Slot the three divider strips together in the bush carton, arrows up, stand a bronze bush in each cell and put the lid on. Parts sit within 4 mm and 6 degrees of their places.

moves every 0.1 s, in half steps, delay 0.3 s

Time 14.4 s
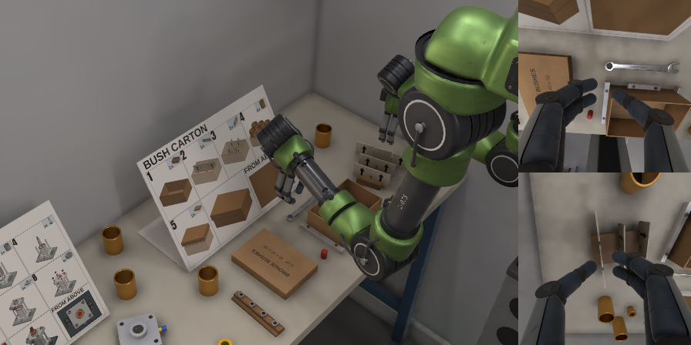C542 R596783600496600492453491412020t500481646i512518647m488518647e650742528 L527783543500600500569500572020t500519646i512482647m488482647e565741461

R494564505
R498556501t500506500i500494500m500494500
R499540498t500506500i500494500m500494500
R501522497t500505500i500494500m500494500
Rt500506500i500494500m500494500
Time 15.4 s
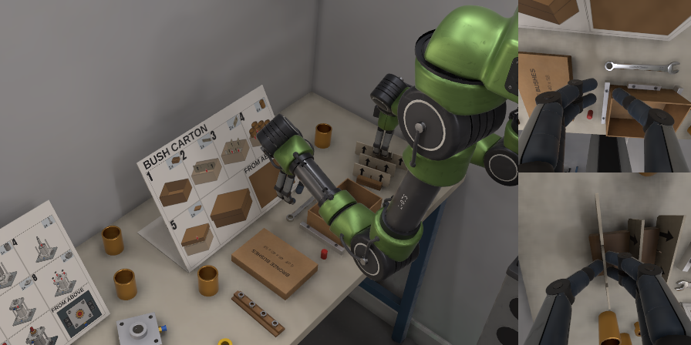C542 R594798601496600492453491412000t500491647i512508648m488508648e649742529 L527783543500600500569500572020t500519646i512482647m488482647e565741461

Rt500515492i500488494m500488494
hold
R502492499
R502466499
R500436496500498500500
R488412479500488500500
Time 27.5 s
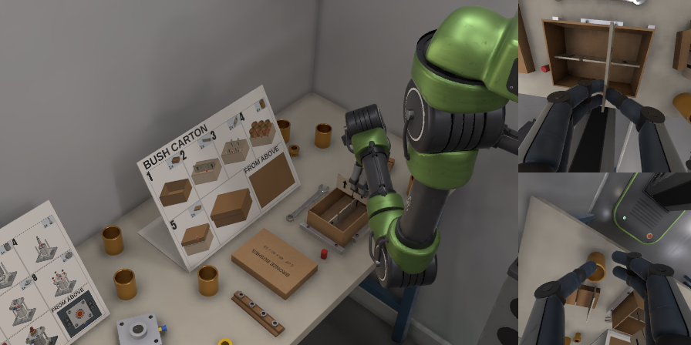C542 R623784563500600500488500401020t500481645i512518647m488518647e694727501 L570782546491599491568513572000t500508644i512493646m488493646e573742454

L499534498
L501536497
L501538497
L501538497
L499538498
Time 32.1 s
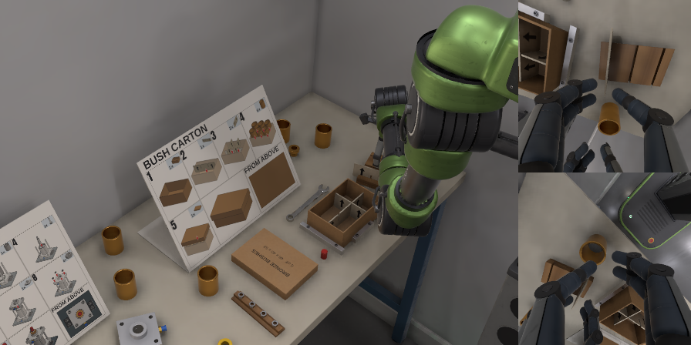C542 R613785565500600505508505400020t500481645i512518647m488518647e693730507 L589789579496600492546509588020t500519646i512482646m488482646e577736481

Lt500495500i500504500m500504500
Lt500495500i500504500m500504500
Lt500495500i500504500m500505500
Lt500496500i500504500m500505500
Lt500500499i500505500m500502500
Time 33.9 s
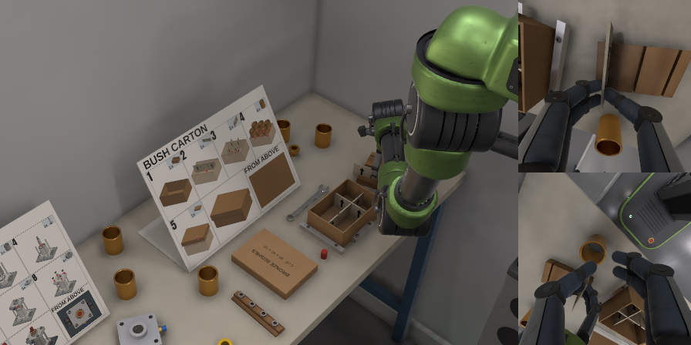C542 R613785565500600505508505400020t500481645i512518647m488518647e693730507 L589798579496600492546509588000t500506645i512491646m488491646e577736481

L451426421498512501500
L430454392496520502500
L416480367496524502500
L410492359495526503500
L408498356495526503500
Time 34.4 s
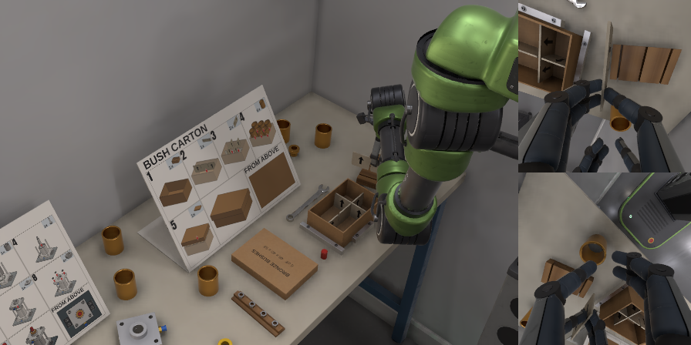C542 R613785565500600505508505400020t500481645i512518647m488518647e693730507 L585784572495600493550509586000t500506645i512491646m488491646e576737477

L410500359495526503500
L420502376496522502500
L438502399497518504500
L460502435
hold
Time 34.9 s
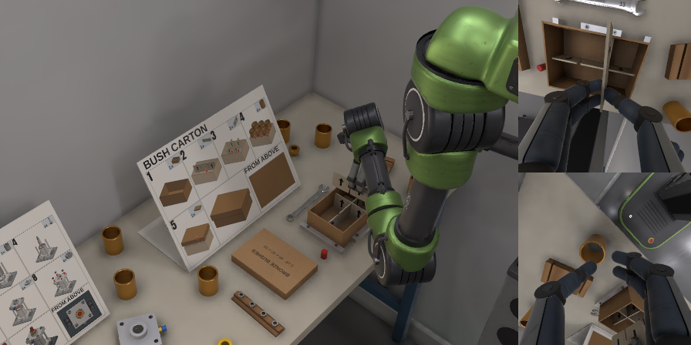C542 R613785564500600505508505400020t500481645i512518647m488518647e693730507 L568782546493599492563511577000t500506645i512491646m488491646e573742456

L491500486498504501500m500512494
L497500495
hold
hold
R502522499 L502500499498502501500t500484492i500513494m500514494
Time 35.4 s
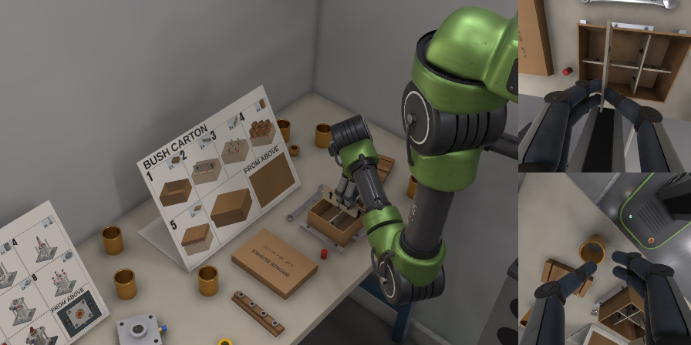C542 R613785564500600505508505401020t500481645i512518647m488518647e693730507 L561782536491599491568513572000t500506645i512491646m488491646e574742446

R502544499t500503500i500496500m500496500 L504502500498504501500t500481489i500516492m500517492
R501562502t500504500i500495500m500495500 L504506500t500480489i500517492
R501564502t500504500i500495500m500495500 L503510501m500517491
R501548502t500504500i500495500m500495500 L502514499
R502528499t500504500i500495500m500495500 L500516500
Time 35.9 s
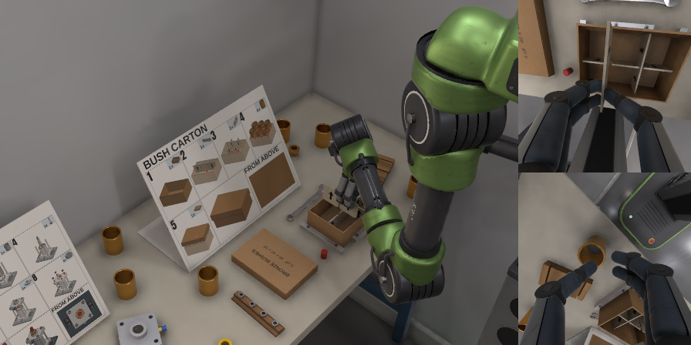C542 R613789565500600505509505401017t500482645i512516647m488516647e693730507 L561782536491599490569513571000t500506644i512491646m488491646e574742446

Rt500504500i500495500m500495500 L502522499
Rt500504500i500495500m500495500 L502528499
Rt500504500i500495500m500495500 L501532497
Rt500504500i500495500m500496500 L499536498
Rt500502499i500498499m500498499 L499536498
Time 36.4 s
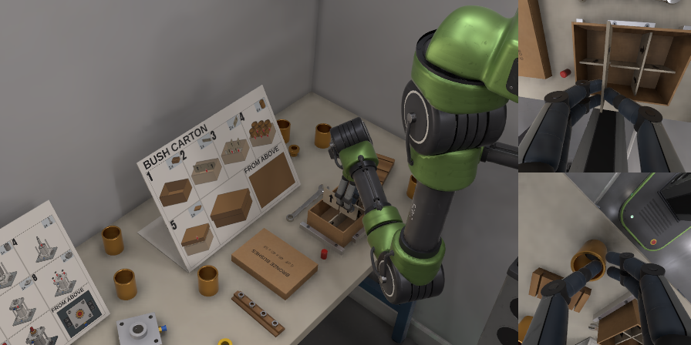C542 R613796565500600505508505400004t500488645i512509647m488509647e692730507 L561786536490599490569514571000t500505644i512491646m488492646e574742446

Rt500510495i500493496m500492496 L499538498
Rt500518489i500487492m500486492 L501538497
Rt500520488i500485491m500484491 L501538497
Rt500520489i500485492m500484492 L501536497
Rt500519490 L502534499
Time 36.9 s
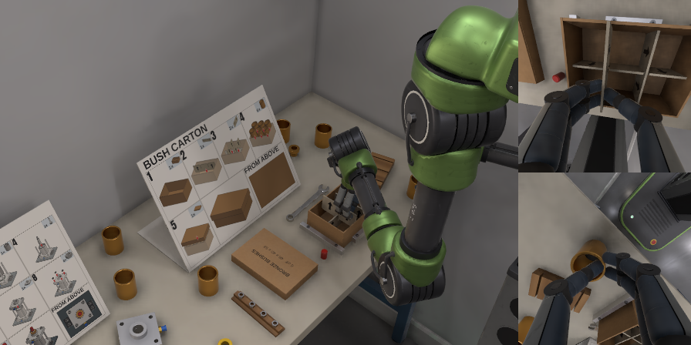C542 R613796565500600505508505400000t500491645i512505646m488505646e692730507 L561793536490599490569514571000t500505644i512491646m488492646e575742445

L502526499
hold
hold
hold
L499500498
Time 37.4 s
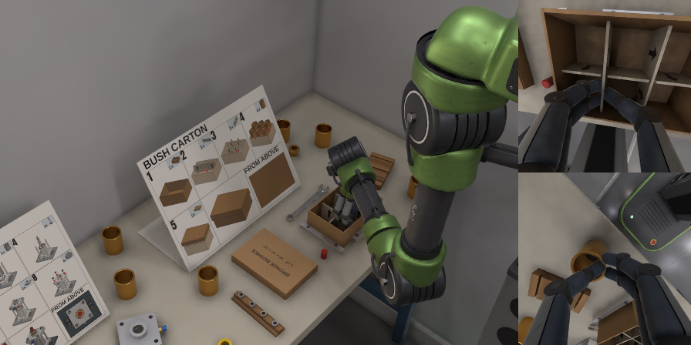C542 R614796565500600505508505400000t500492644i512505645m488505646e692730507 L561799536490599490569514571000t500505644i512491646m488492646e575742445

hold
hold
hold
hold
R499496498 L500500500
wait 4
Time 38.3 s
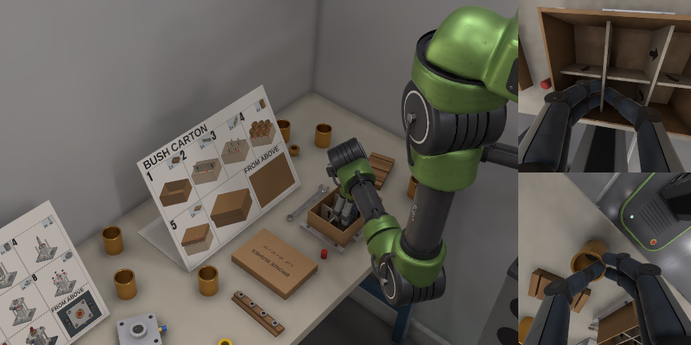C542 R613796565500600505508505400000t500492644i512505645m488505646e692730507 L561800536490599490569514571000t500505644i512491646m488492646e575742445

R500470500 Lt500486493i500513494m500513494
R499440498 L501502497t500495498i500505498m500505498
R490408498 Lt500501500i500499500m500499500
R477394493500494500500 L501496497t500502500i500498500m500498500
R439408485500474500500 L498470496t500503500i500497500m500497500
R402434476500450500500 L493442495500496500500t500500499i500501500m500501500
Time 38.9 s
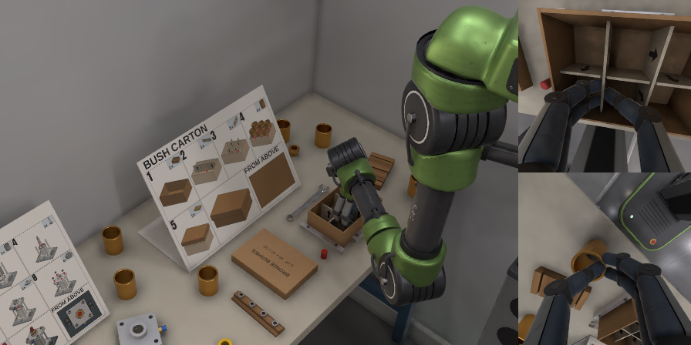C542 R613793565500600505508505400000t500492644i512505645m488505646e692730507 L561800536490599490569514571000t500506645i512491646m488491646e575742445

R370464469500434500500 L466422481502482499500t500505500i500496500m500496500
R351484467500426500500 L438422463503464496500t500509500i500494500m500494500
R344494466500426500500 L401442441505444496500t500510501
R346498465500426500500 L375466425507430497500
R365498468498436501500 L358484413507420497500
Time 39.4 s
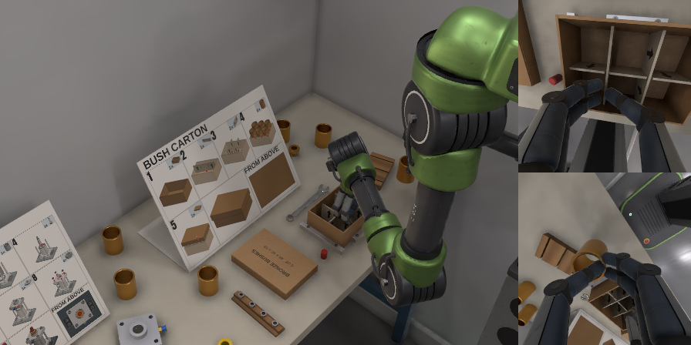C542 R601778562499600505528505404000t500492644i512505645m488505646e687734514 L560793536491599490568513572003t500509644i512488646m488489646e575742445

R392498474499448503500 L352492409508416498500m500499500
R431498482499466503500 L351496407509414500500
L351496407509414500500
L351496407510414502500
Rm500484491 L351496407508414503500
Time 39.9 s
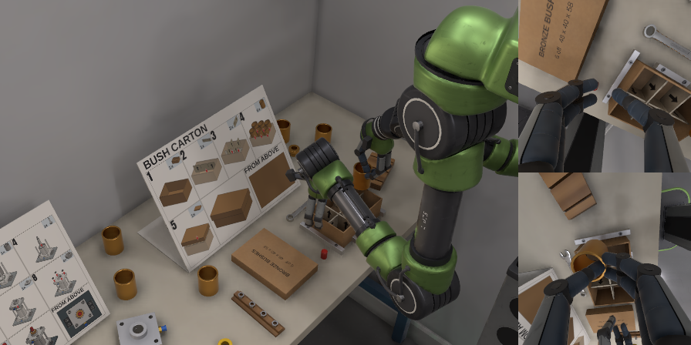C542 R573778557498600504567504426000t500492644i512505645m488505646e669740523 L537786523498600492531508595019t500519645i512483646m488483646e580741439

L348498407507414505500
L348498407507414505500
L348498407508414507500
L353498411506416508500
L371498420504426509500
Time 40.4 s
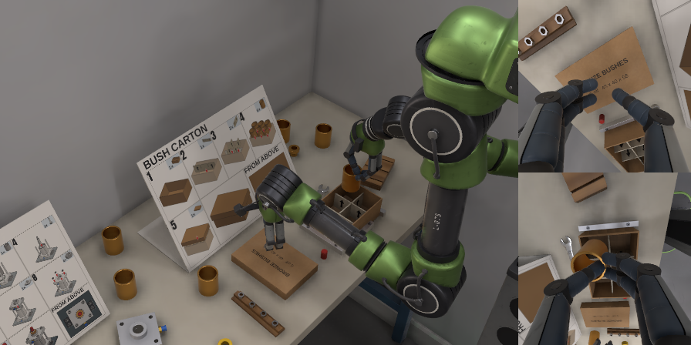C542 R569778556497600503573505431000t500492644i512505645m488504645e666741524 L509785506502600499475501597019t500519645i512483646m488482646e583741442

L395496435503440507500
L433498457503460505500
hold
hold
hold
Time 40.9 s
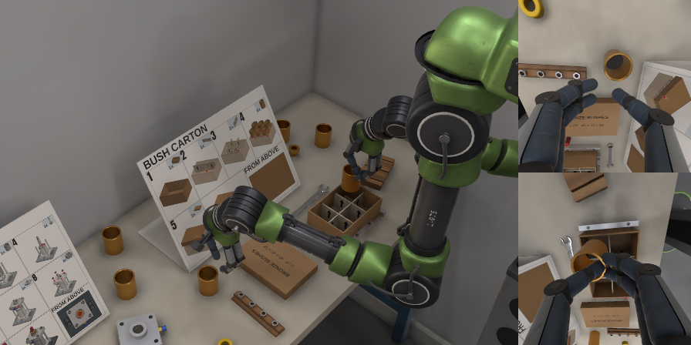C542 R569778556497600503573505431000t500492644i512505645m488504645e666741524 L482785490498600504430496571019t500519645i512483646m488482646e576742447

hold
hold
hold
hold
hold
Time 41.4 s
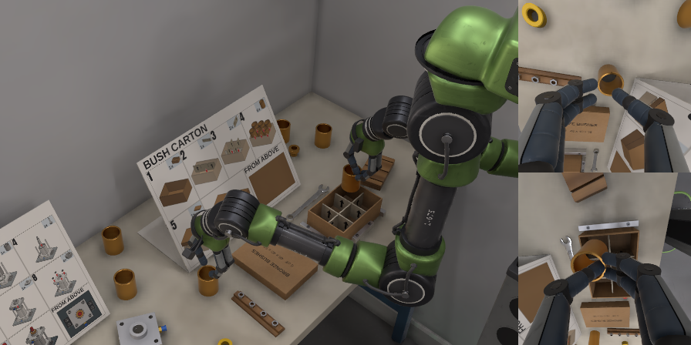C542 R569778556497600503573505431000t500492644i512505645m488504645e666741524 L477785487496600504423494564019t500519645i512483646m488482646e574742448

R503498501 L504498500
hold
hold
L502498499
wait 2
R503506496504500503500 L511522499
R505514496504500505500 L519544498t500496500i500503500m500503500
R505520496 L521562499i500504500m500504500
R504520498 L514562498t500496500
R503520501 L508546498498500501500t500496500i500504500m500504500
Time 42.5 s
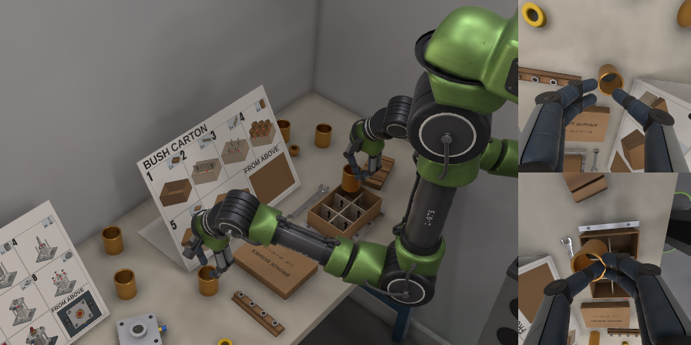C542 R569778556496600503573505431000t500492644i512505645m488504645e666741523 L477785488496600504423494564019t500519645i512483646m488482646e575742447

R502522504501500502500 Lt500496500i500504500m500504500
R502536504 Lt500496500i500504500m500504500
R501550502 L502502499t500496500i500504500m500504500
R502560499 Lt500496500i500504500m500504500
R504562498 Lt500498500i500504500m500504500
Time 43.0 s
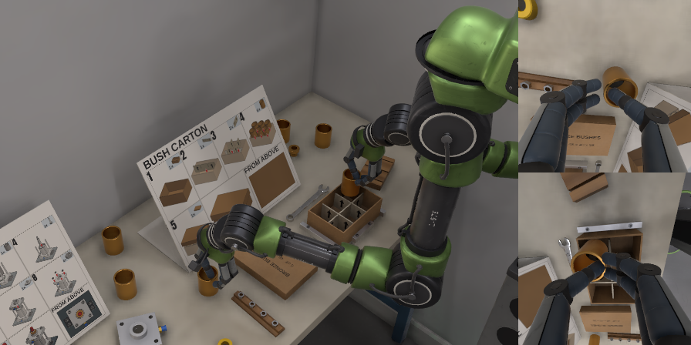C542 R569783556495600505573507432000t500492644i512505645m488504645e668740523 L480796487496600503424495564008t500513645i512488646m488488646e577742447

R504546498 Lt500501500i500504500m500504500
Lt500496498i500502499m500502499
Lt500487494i500508496m500508496
Lt500479489i500513493m500513493
Lt500479488i500515492m500515492
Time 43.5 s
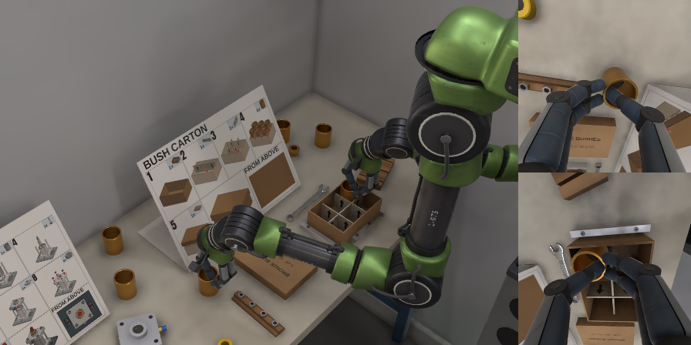C542 R569793556495600505572507431000t500492644i512505645m488504645e669740523 L480796487496600503423495564000t500510646i512493647m488493647e577742447

Li500515492m500515492
hold
hold
L502496499
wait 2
R502498499t500510496i500492497m500491496 L502464499
Rt500501500i500499500m500499500 L504430500
Rt500499500i500501500m500502500 L513398509500506500500
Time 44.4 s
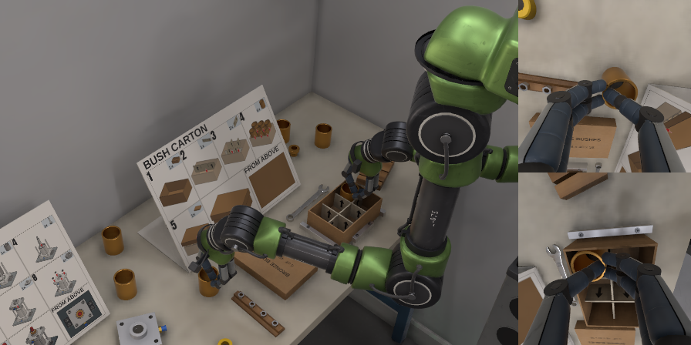C542 R569795556495600505572507432000t500492644i512505645m488504645e670740523 L480796487496600503423495564000t500506644i512494645m488494645e577742447

R502494499t500498499i500503499m500503499 L531388523500516500500
R498472505t500497499i500503499m500503499 L562410550500538500500
R492450515t500501499i500499499m500499499 L594440575500560500500
R472444547500504500500t500493500i500509500m500509500 L619472596502578499500
R450456582499508498500t500494501i500509501m500509501 L633488605502586499500
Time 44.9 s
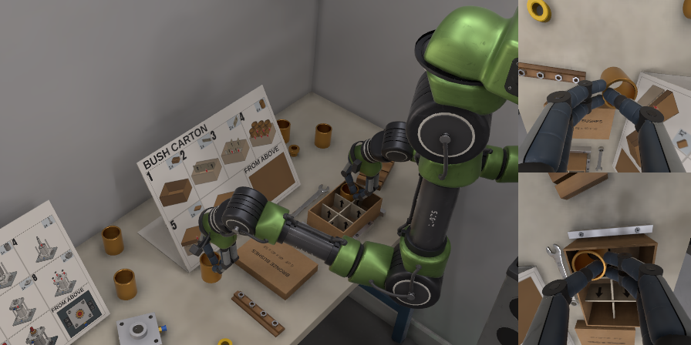C542 R569794556494600505572508432001t500490644i512508646m488507646e670740523 L482782489496600503426495567000t500507644i512494646m488494645e577742447

R431472611499510498500t500493501m500509501 L640496610501590497500
R422484629499512498500t500496501i500504501 L641498612501592497500
R417490636500512500500 L641500612501592497500
R417494637500512500500 L641498612502592499500
R417494637500512500500i500501500 L643498613502592499500
